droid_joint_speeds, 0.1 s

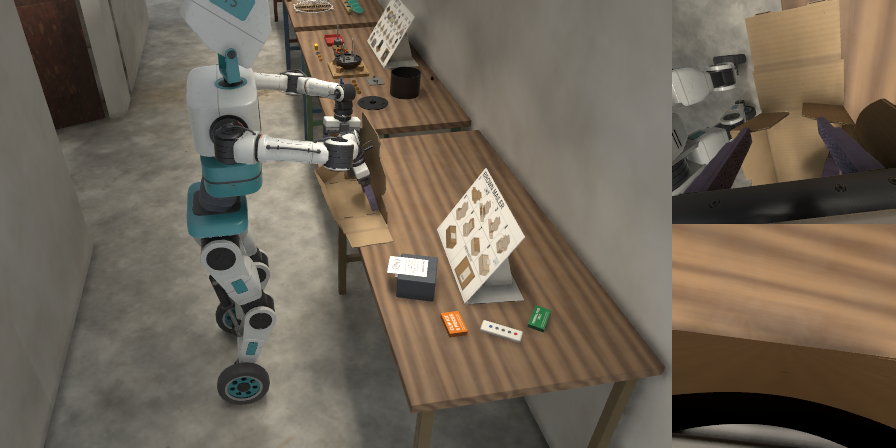R joints 87 17 -109 92 -113 66 -99, 511 -44 838, 30 1 -95, 4 -100 0, 112. L joints 66 33 -67 100 -98 98 -23, 422 108 912, -13 -14 -98, 99 5 -13, 95. Torso joints 386. Base. Camera 87 -1776 2039, 14 79 -60, 98 -18 -1

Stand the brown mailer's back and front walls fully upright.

[-0.01, -0.01, 0.00, -0.03, 0.01, -0.01, -0.02, 0.12, 0.02, -0.07, 0.00, -0.25, 0.04, 0.01, -0.16, 0.31, 0.000, 0.000, 0.000, 0.00]
